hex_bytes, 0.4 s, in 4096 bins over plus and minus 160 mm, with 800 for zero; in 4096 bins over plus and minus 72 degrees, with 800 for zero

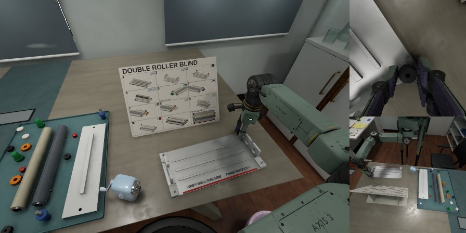R 291 564 476, 0 100 0, 27 0 96, 28. Base. Head 2 45. Camera 1346, 0 70 71, 100 0 0

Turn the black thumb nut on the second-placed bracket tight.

8027FF7F8801801D82DF0800800800800800
